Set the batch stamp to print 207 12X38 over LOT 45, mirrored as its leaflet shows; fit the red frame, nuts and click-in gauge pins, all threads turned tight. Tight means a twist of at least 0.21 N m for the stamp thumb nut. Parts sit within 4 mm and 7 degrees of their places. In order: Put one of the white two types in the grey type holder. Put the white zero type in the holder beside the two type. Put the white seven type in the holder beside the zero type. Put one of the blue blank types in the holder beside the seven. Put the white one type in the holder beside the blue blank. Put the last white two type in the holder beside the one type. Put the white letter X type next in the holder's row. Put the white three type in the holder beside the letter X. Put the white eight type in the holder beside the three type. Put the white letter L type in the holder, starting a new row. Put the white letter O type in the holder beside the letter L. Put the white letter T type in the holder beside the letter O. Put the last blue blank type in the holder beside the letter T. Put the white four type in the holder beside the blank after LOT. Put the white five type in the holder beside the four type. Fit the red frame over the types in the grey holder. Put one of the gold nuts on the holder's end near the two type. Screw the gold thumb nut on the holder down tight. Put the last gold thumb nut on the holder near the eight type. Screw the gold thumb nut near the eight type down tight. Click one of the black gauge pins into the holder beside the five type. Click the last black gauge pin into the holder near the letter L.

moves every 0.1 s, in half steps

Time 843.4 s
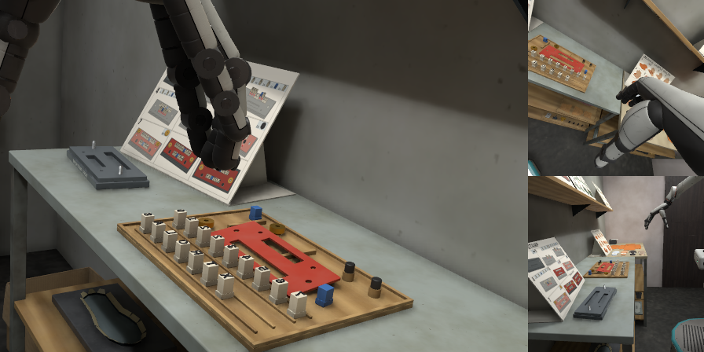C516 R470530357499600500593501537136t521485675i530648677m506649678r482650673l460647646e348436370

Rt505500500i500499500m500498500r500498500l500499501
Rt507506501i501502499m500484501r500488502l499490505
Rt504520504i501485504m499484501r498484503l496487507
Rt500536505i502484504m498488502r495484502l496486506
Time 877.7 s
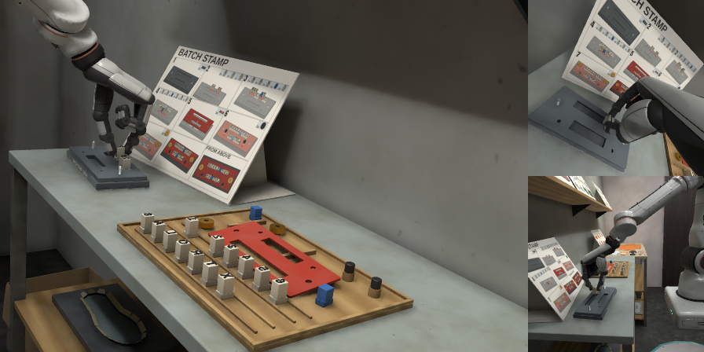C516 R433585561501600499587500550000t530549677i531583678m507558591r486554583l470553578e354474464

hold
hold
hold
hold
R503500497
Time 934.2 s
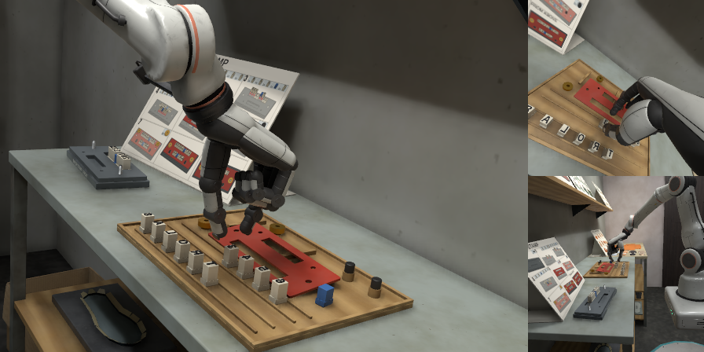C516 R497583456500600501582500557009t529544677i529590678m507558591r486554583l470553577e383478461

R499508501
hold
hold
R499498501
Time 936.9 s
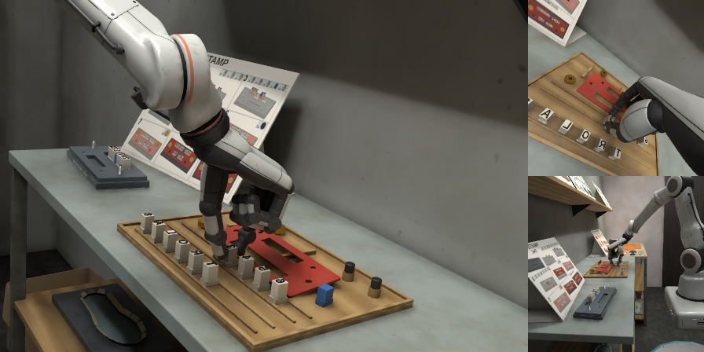C516 R497591456500600500582500557000t529548678i531583678m507558591r486554583l470553577e385479460

Rt501506499i499495499
Rt502506498i498495499
hold
hold
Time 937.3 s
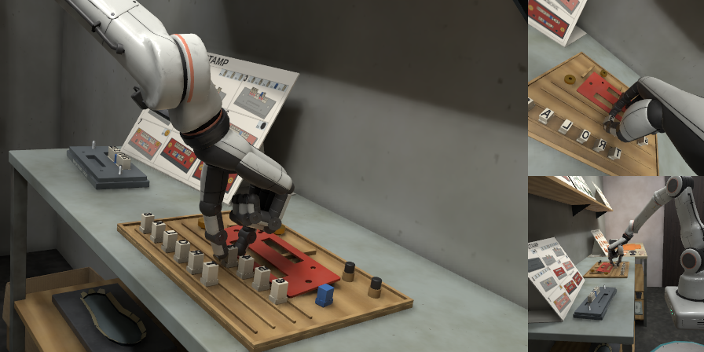C516 R497591456500600500582500557000t530549677i529583678m507558591r486554583l470553577e385479460

R497474500
R496448504
R484428526
R466432553
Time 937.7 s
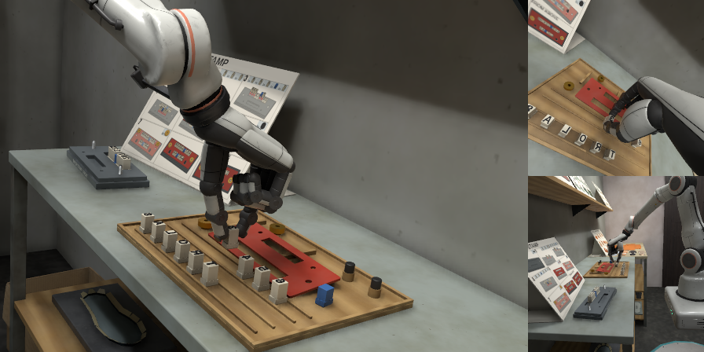C516 R496582458500600500582499557000t530549677i529583678m507558591r486554583l470553577e380477462

R448452582499502501500
R437478602
R432492611501502501500
R433494610501502501500
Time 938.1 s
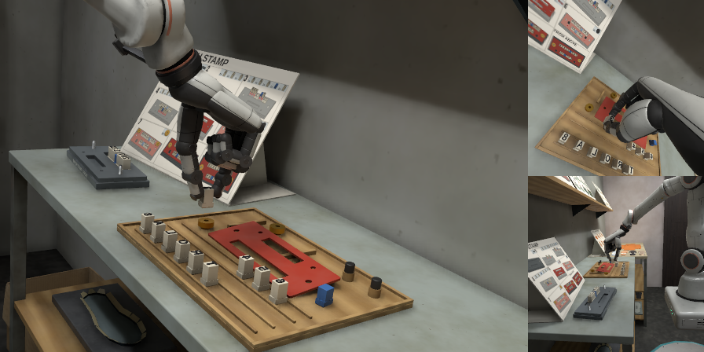C516 R484575479500600499583500556000t530549677i529583678m507558591r486554583l470553577e363474468

R432494611501502501500
R431494613501502501500
R431494610
R432496611503502500500
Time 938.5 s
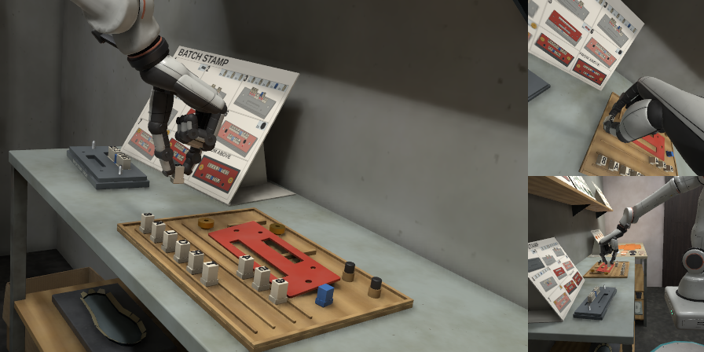C516 R469574502500600499584500554000t530549677i529583678m507558591r486554583l470553577e347474468

R431498613
R432498611503502503500
R433498610503502503500
R433500610
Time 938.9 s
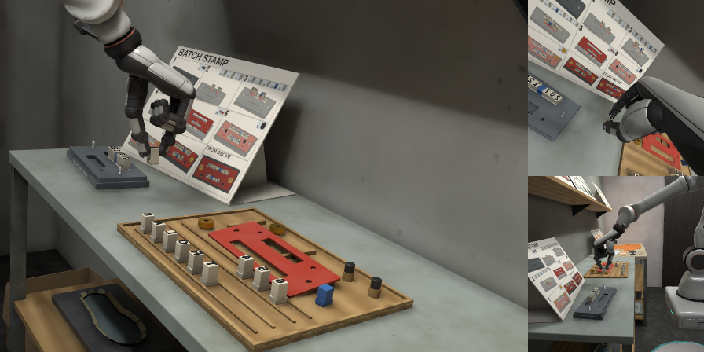C516 R454574527500600499585500553000t530549677i529583678m507558591r486554583l470553577e341475461

R431502613503502503500
R432502611
R433504610503502503500
R433506610503502503500
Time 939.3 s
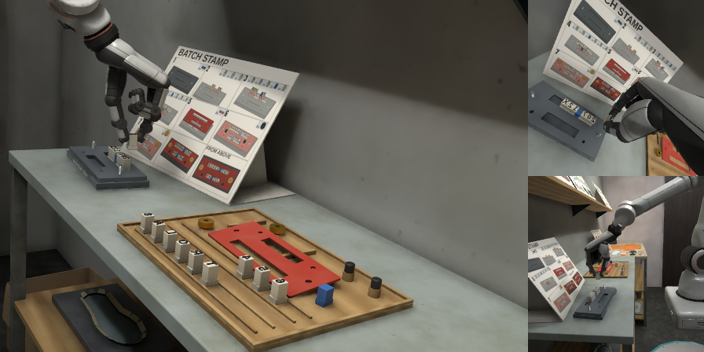C516 R440574551500600499586500551000t530549677i529583678m507558591r486554583l470553577e347475459

R433504610504502501500
R435506608503502503500
R443520594503502503500
R456536573501502501500
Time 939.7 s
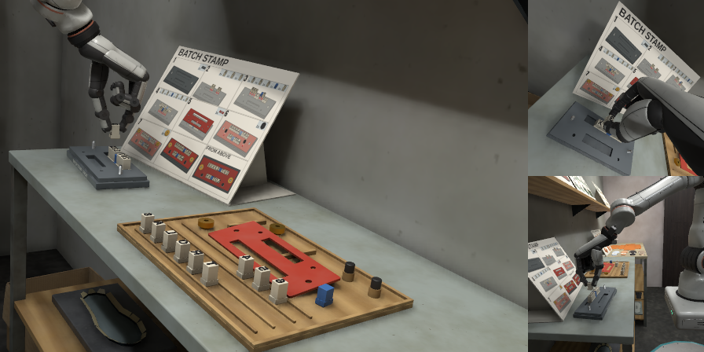C516 R426576574501600499587500550000t530549677i529583678m507558591r486554583l470553577e356474467

R479544532
R499544501503500503500
R507528490
hold
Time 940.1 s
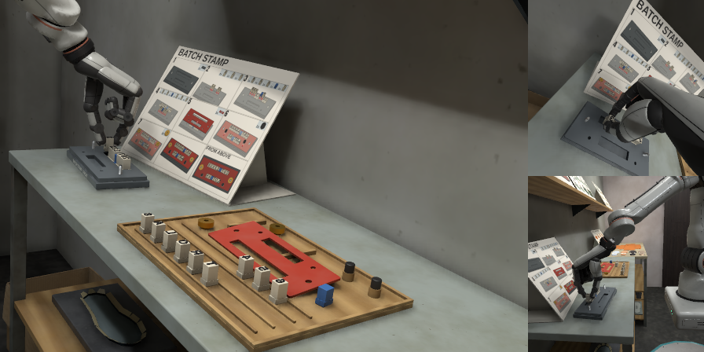C516 R423585578500600499587500549000t530549677i529583678m507558591r486554583l470553577e359474473

hold
hold
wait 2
R501498496
R503500494
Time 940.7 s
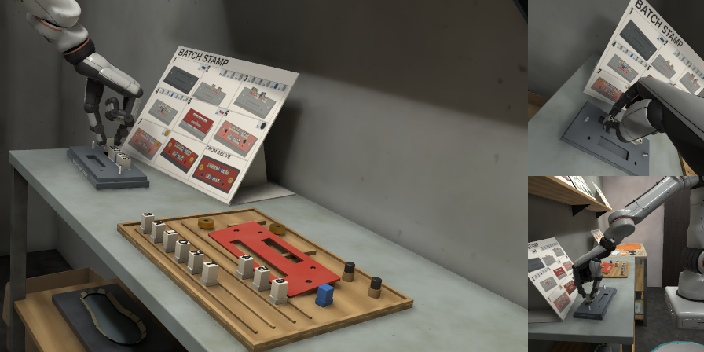C516 R423585578500600500587500549000t530549677i529583678m507558591r486554583l470553577e358474472

hold
hold
hold
R501500496500492500500
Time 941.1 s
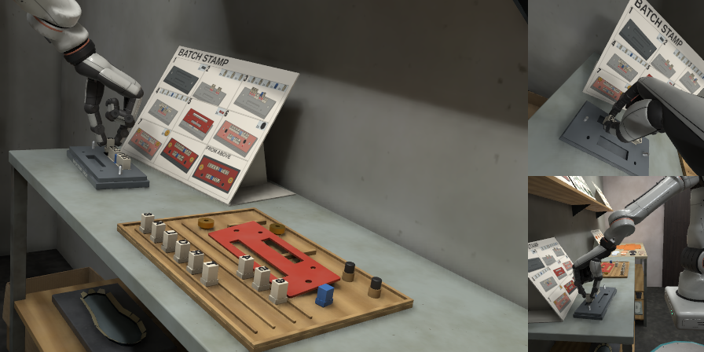C516 R424585577500600500587500550000t530549677i529583678m507558591r486554583l470553577e358474472

R503500494499486499500
R504502496499490499500
R504504498500496500500
R503506500
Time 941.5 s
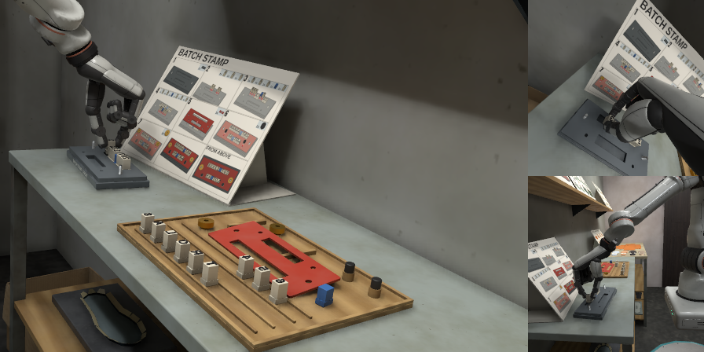C516 R424586577500600499583500555000t530549677i529583678m507558591r486554583l470553577e358474472

R503506500
R501506499
R500506497
R500506497
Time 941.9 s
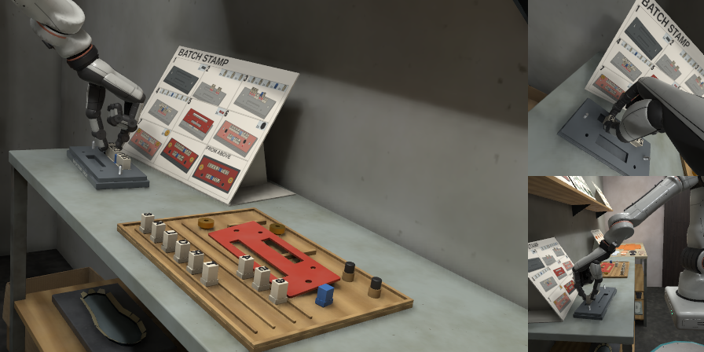C516 R425588577500600499583500555000t530549677i529583678m507558591r486554583l470553577e359474473

R500506497
hold
R501500499
hold
hold
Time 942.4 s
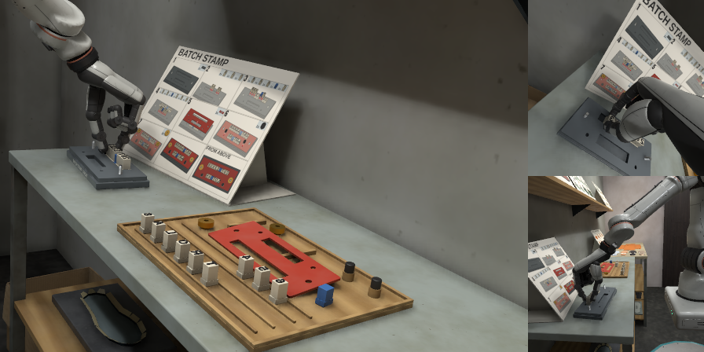C516 R425589577500600499583500555000t530549677i529583678m507558591r486554583l470553577e359474473

R500498497t502493500i500507500
Rt503488500
Rt504485499i499507500
Rt500496500i500503500
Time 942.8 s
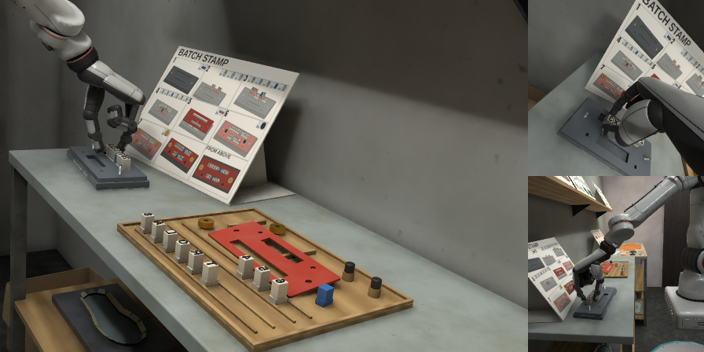C516 R425588576500600499583500555014t533538677i529590678m507558591r486554583l470553577e359474473

Rt497504500i501500500
Rt496507501
hold
hold
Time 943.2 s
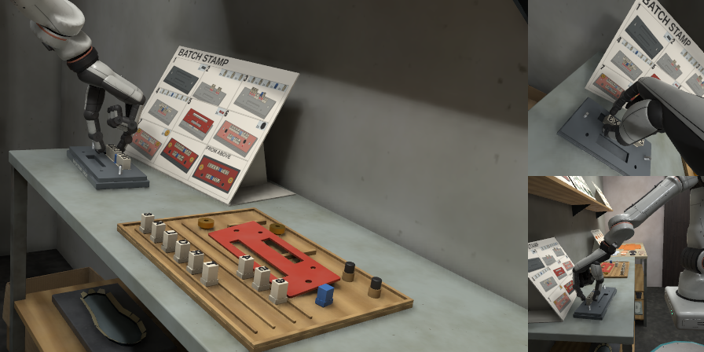C516 R425588576500600499583500555010t530543677i530590678m507558591r486554583l470553577e359474473

Rt499501500
hold
hold
R501472496
R505446488
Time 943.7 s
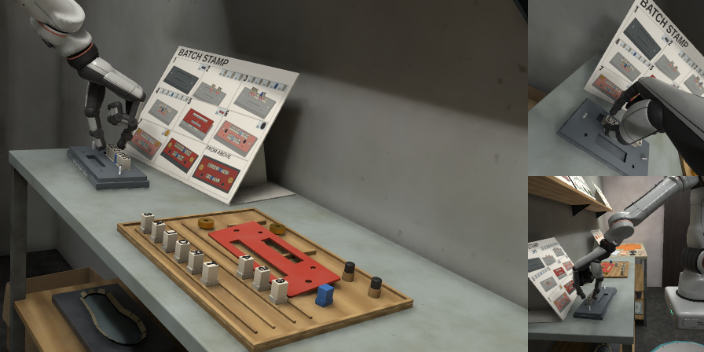C516 R425585576500600500583500555009t529543677i530590678m507558591r486554583l470553577e359474472

R527446452
R551466411
R564482388
R566488382500498500500
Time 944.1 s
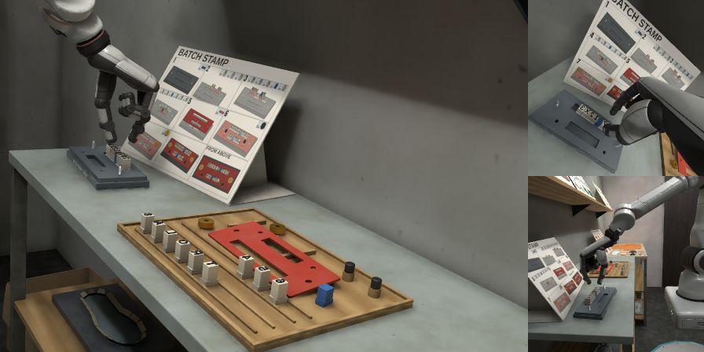C516 R436578557500600500583500556009t529543677i530590678m507558591r486554583l470553577e351474462

R567494378
R566494382
R566496382
R563496382
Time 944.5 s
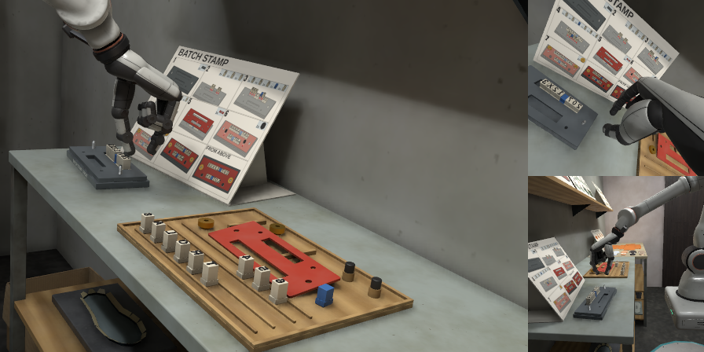C516 R450577532499600501583500556009t529543677i530590678m507558591r486554583l470553577e342475460

R556498375496500499500
R548498369
R535502365
R527506360496498499500
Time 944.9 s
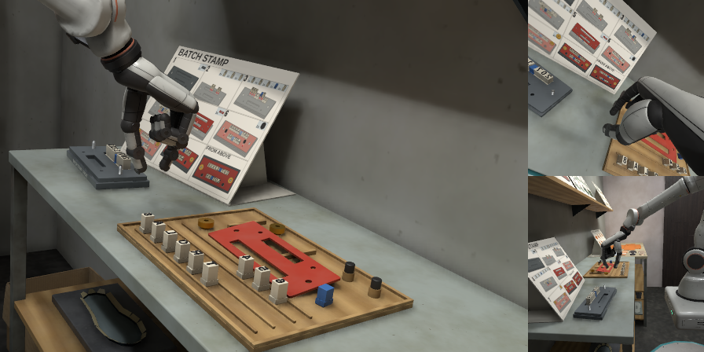C516 R459577504500600501582499557009t529543677i530590678m507558591r486554583l470553577e339475466

R520510364
R515516370
R508528410
R503542455
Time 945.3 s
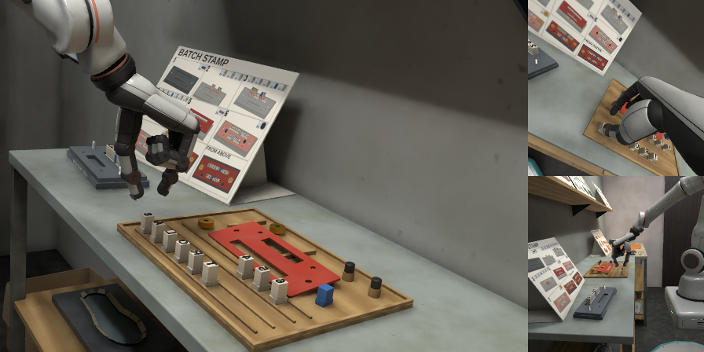C516 R462581481501600502582498557009t529543677i530590678m507558591r486553583l470553577e343475471

R501536484
hold
hold
hold
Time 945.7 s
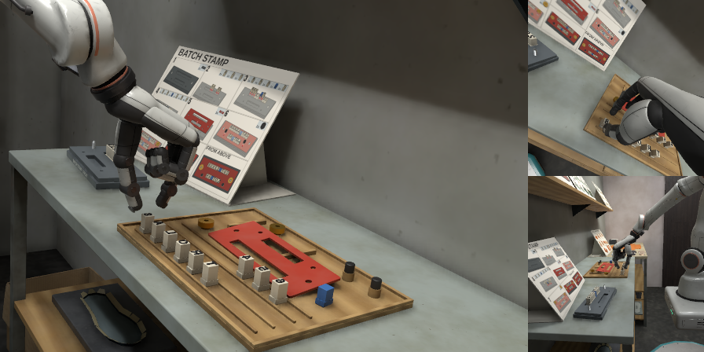C516 R462584480500600500582500557009t529543677i530590678m507558591r486554583l470553577e346474471

hold
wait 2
R499500501
hold
hold
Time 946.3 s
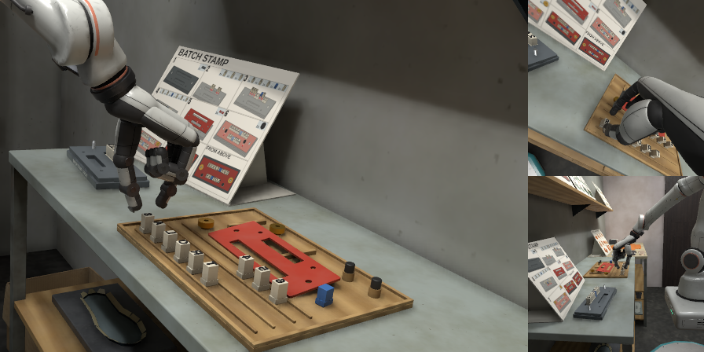C516 R462584480500600500582500557009t529543677i530590678m507558591r486553583l470553577e346474471

hold
R499514499
R499528499
R499532499
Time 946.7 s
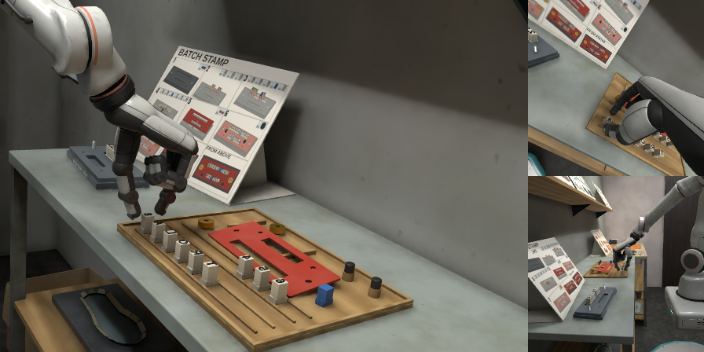C516 R462588480500600500582500557009t529543677i530590678m507558591r486553583l470553577e347474471

R500526497501502499500
R500514500
R500504500
R500500500500500500500
hold
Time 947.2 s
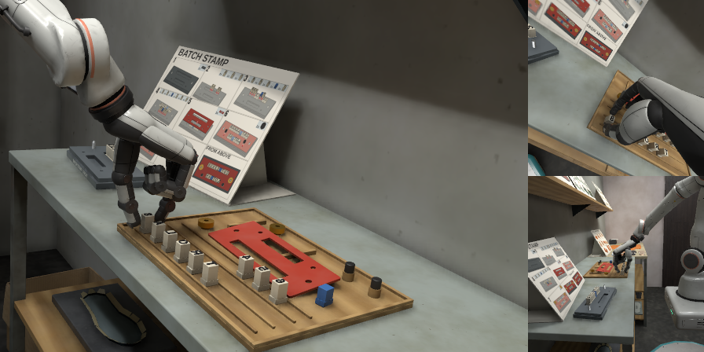C516 R462591480500600500582500557009t529543677i530590678m507558591r486554583l470553577e349474470

Rt500506500i500493500
hold
hold
hold
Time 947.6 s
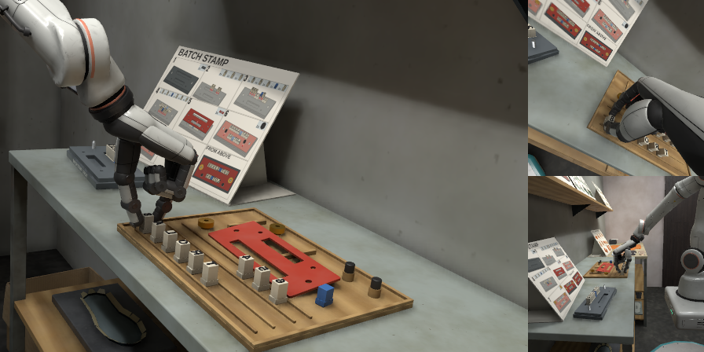C516 R462591480500600500582500557001t529548678i530584678m507558591r486553583l470553577e350474470

Rt500502499i500497499
Rt500503499i500495499
Rt500503498i500494498
Rt499504498i499494498
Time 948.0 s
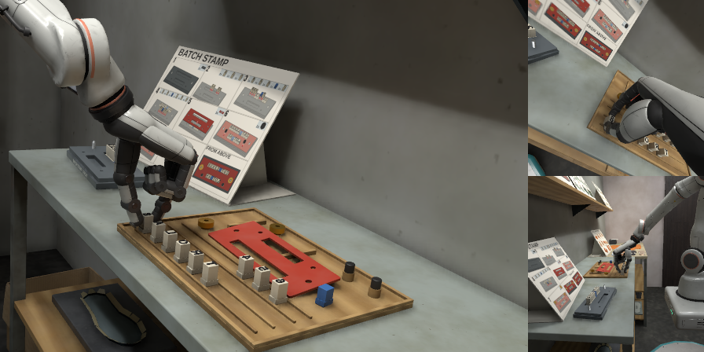C516 R462591480500600500582500557001t529548677i530582678m507558591r486553583l470553577e350474470

Rt500505498
Rt502506499
hold
hold
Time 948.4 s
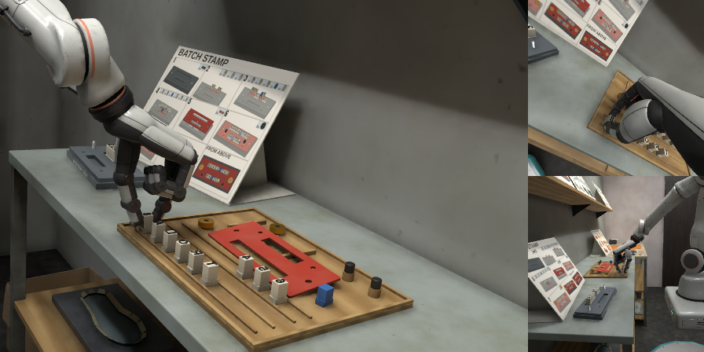C516 R462591480500600500582500557000t530548677i529582678m507558591r486553583l470553577e350474470

hold
R499476499
R499450504
R496428529
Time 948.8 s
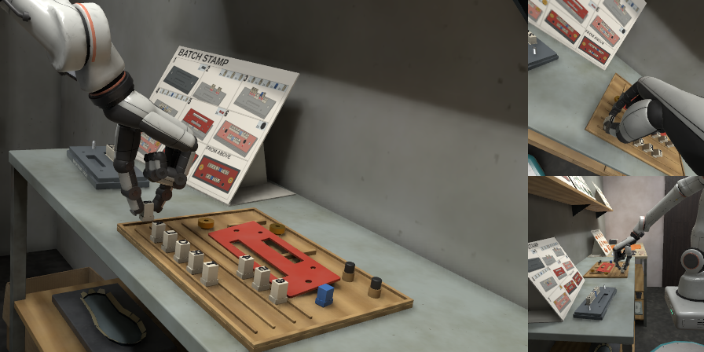C516 R462584481501600500583499556000t530548677i529582678m507558591r486553583l470553577e346474471

R494426557
R489450590499502501500
R488476615
R482492627501502501500
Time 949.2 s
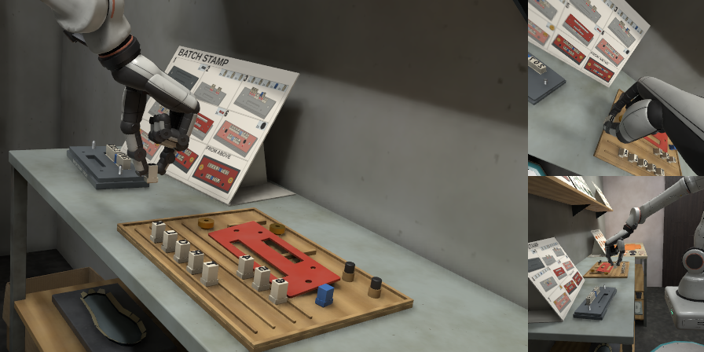C516 R460575498500600499583501556000t530548677i529582678m507558591r486553583l470553577e338476468

R478494626503504500500
R470494626
R464494624504502498500
R458498621504502498500
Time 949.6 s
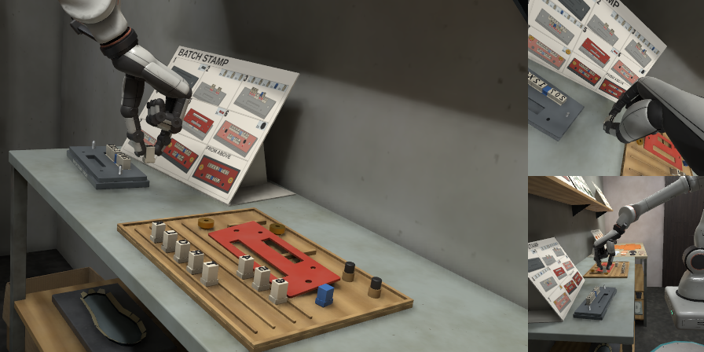C516 R453574528500600499585500553000t530548677i529582678m507558591r486553583l470553577e341476461

R452498621504504501500
R447500619
R444502616503502500500
R439504612503502500500
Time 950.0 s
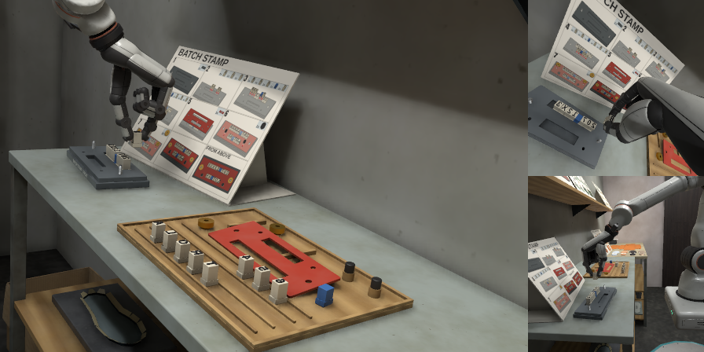C516 R443574551501600499586500551000t530548677i529582678m507558591r486553583l470553577e349474461

R435504608504502501500
R428506604504502501500
R424510599501502501500
R432524581501502501500
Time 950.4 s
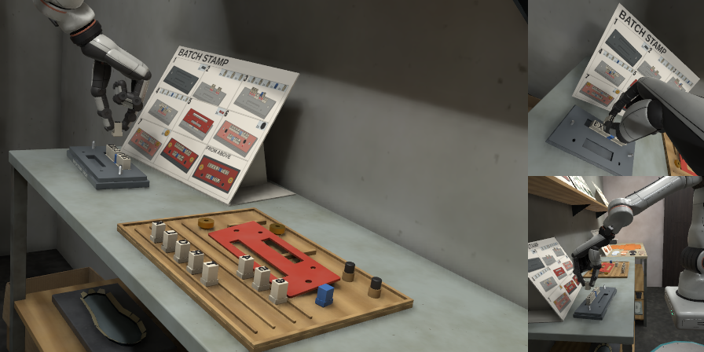C516 R426576576502600499587499549000t530548677i529582678m507558591r486553583l470553577e356474468

R447540562
R473548527503500503500
R497542497
R504526487
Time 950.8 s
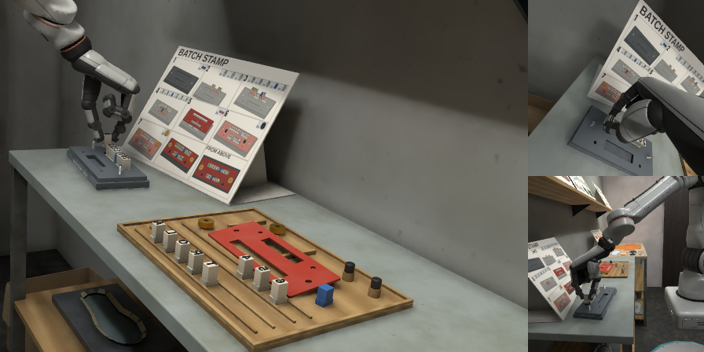C516 R421585581501600500588499548000t530548677i529582678m507558591r486553583l470553577e359474475

hold
hold
hold
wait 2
R501498496
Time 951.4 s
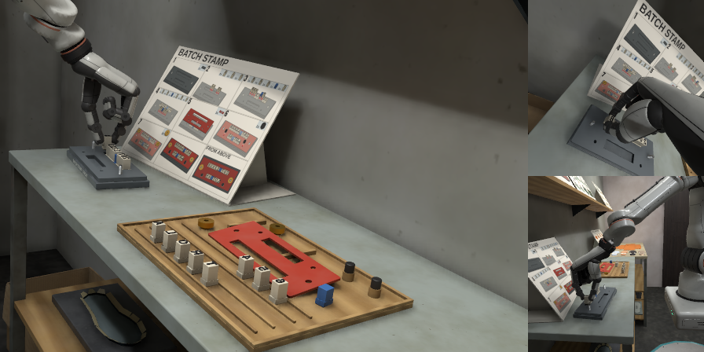C516 R421585581501600500587499549000t530548677i529582678m507558591r486553583l470553577e359474475

hold
hold
R501500499
hold
R503500497500496500500
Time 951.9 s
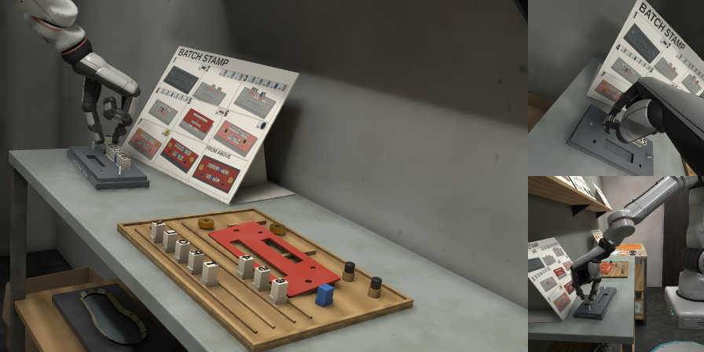C516 R422585581501600500587499549000t530548677i529582678m507558591r486553583l470553577e359474475

R503500494499488501500
R504502493499488501500
R504502496500494500500
R503504500
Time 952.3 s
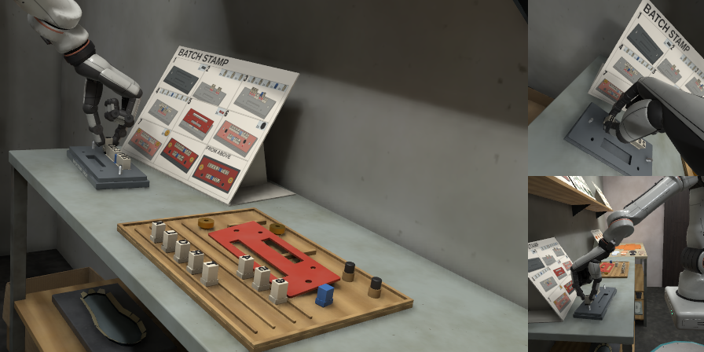C516 R422586580500600499584500554000t530548677i529582678m507558591r486553583l470553577e359474474

R503506500
R503508500
R501508499
R499506499
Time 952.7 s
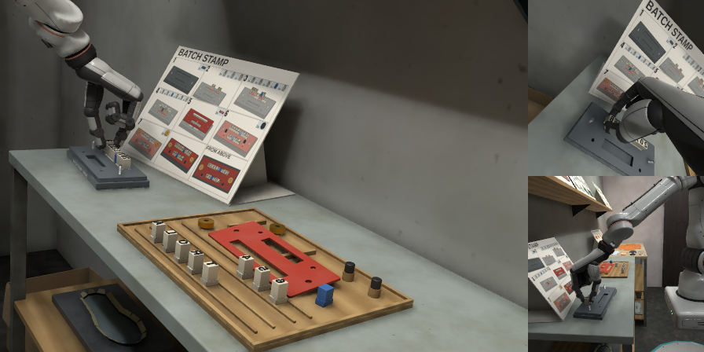C516 R423588580500600499584500554000t530548677i529582678m507558591r486553583l470553577e360474475

R499506499
hold
hold
hold
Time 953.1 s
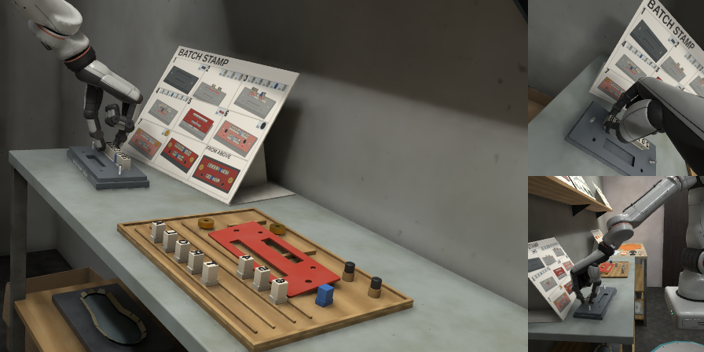C516 R423589581500600500584500554000t530548677i529582678m507558591r486553583l470553577e360474476

Rt502491500i500507500
Rt504486499i499507500
Rt505486499i499507500
Rt499497500i500505500
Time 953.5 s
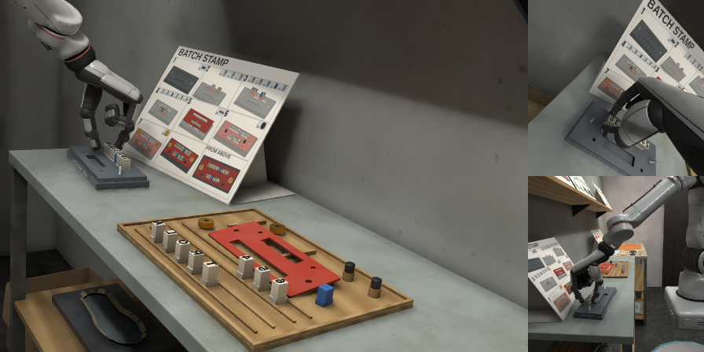C516 R423589580500600500584500554013t533538677i529588678m507558591r486553583l470553577e360474476

Rt496506501i501501500
Rt495508501
hold
Rt499503500
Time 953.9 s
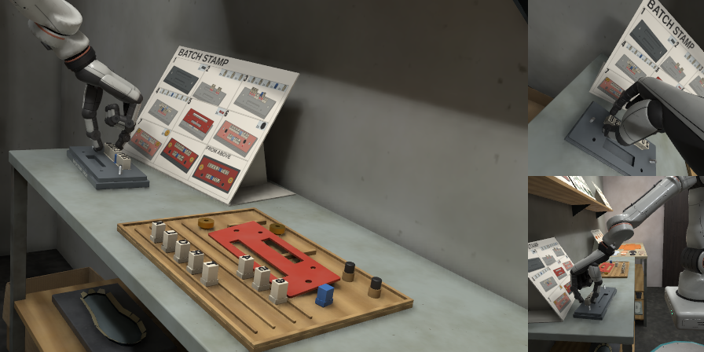C516 R423589580500600500584500554010t529542677i529590678m507558591r486553583l470553577e360474476

hold
hold
hold
R501474496
R507450490
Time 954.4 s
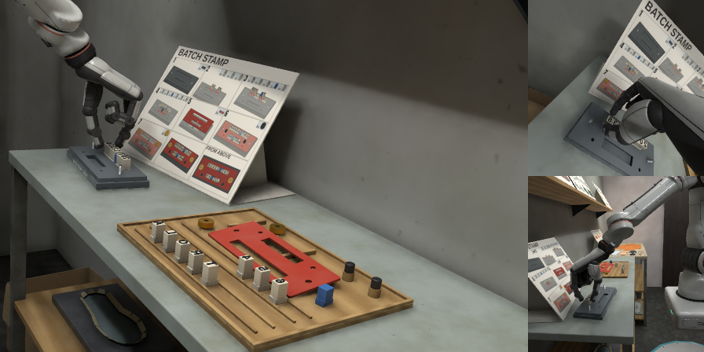C516 R423587580500600500584500554009t529544677i529590678m507558591r486553583l470553577e360474475

R528446458
R550464421499498501500
R564478396
R569488390499500501500
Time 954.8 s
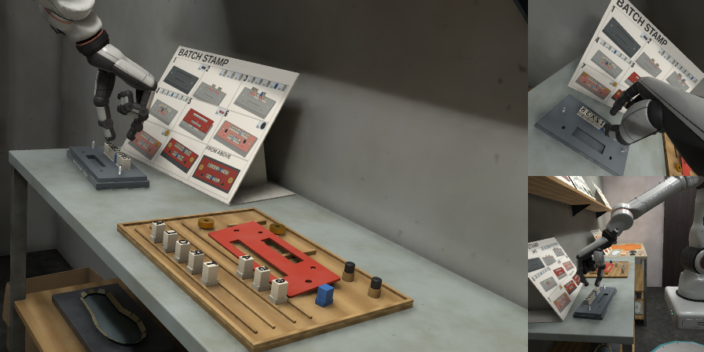C516 R434578563499600500583501555009t529544677i529590678m507558591r486553583l470553577e354474464

R571492386499500501500
R571494386
R568494383497500500500
R566496379
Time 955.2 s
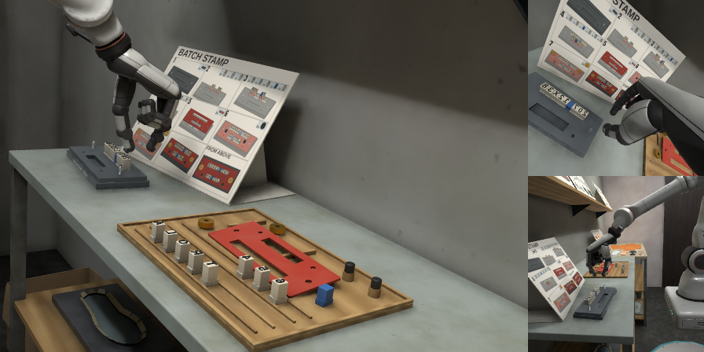C516 R447577542498600500583502556009t529544677i529590678m507558591r486553583l470553577e346475461

R559498378496498499500
R553500378494498500500
R550500376
R549502371
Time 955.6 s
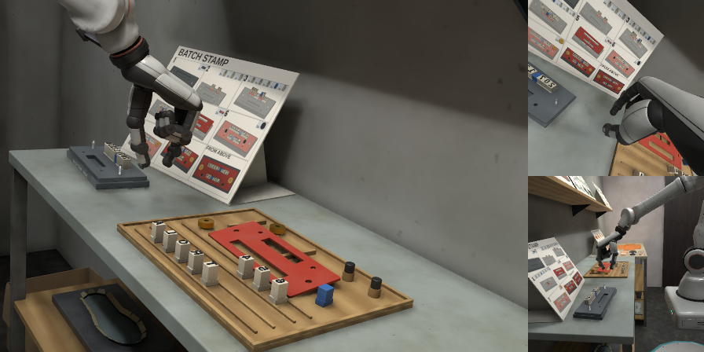C516 R460576512497600500583502556009t529544677i529590678m507558591r486553583l470553577e343475465

R543504372496500502500
R537504372
R534504372494498500500
R533506371
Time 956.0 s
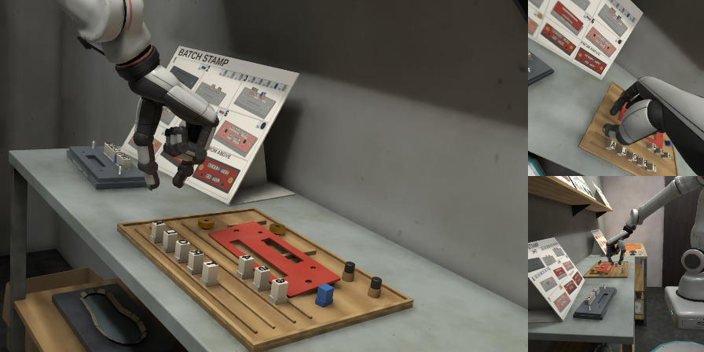C516 R467577488497600499582503557009t529544677i529590678m507558591r486553583l470553577e349474470

R533510374494500503500
R528518388
R517532427
R508540467
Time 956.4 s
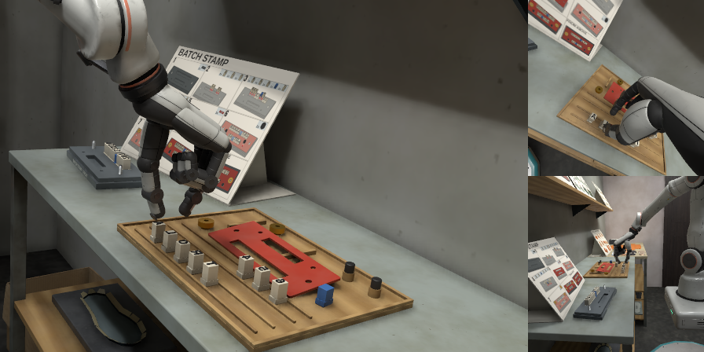C516 R474582464496600499582504557009t529544677i529590678m507558591r486553583l470553577e360474468

R502528491
hold
hold
hold
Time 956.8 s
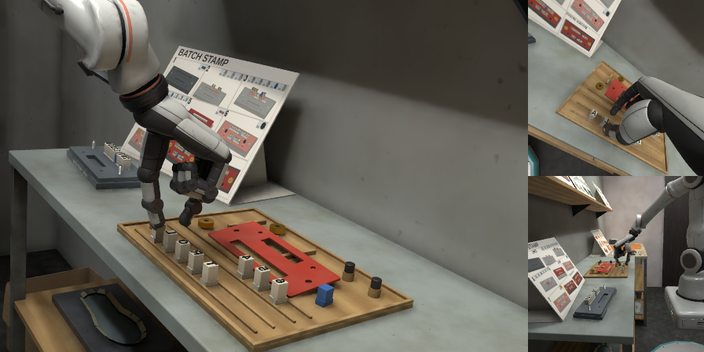C516 R474584463496600497582505557009t529544677i529590678m507558591r486553583l470553577e362474468

hold
R499500501
R497500503500498500500
R497500503
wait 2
